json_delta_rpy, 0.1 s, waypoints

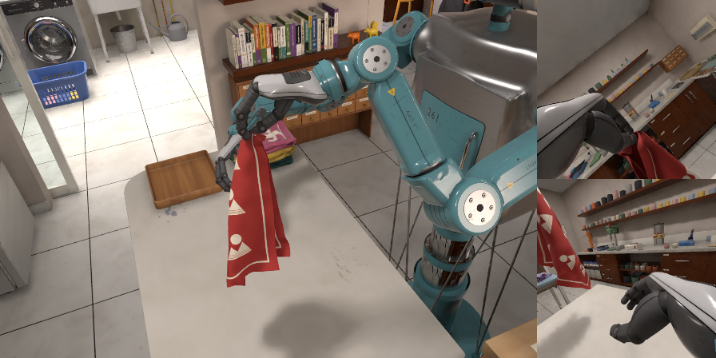R 578 -195 231, -9 77 -63, 99 16 5, 39, tips 15 20 125, 22 74 125, 4 74 125. L 620 62 541, 55 -15 -82, -81 13 -57, 0, tips 14 -41 124, 16 -56 125, 3 -53 124. Base. Camera 798 636 899, -26 -75 -61, -92 38 -7

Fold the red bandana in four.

{"right": {"position": {"x": -0.5, "y": 0.2, "z": 0.3}, "thumb": {"thumb_x": 0.1, "thumb_y": -0.2, "thumb_z": 0.0}, "index": {"index_x": 0.0, "index_y": 0.1, "index_z": 0.0}, "middle": {"middle_x": 0.0, "middle_y": 0.1, "middle_z": 0.0}}, "left": {"position": {"x": -0.3, "y": 0.2, "z": 0.4}, "rotation": {"roll": -0.1, "pitch": 0.2, "yaw": 0.1}, "thumb": {"thumb_x": 4.7, "thumb_y": -27.0, "thumb_z": -12.9}, "index": {"index_x": 3.2, "index_y": 17.7, "index_z": -7.5}, "middle": {"middle_x": 0.9, "middle_y": 6.6, "middle_z": -3.3}}, "base": {"forward": -19.5, "left": -17.3, "turn_left": -0.8}}
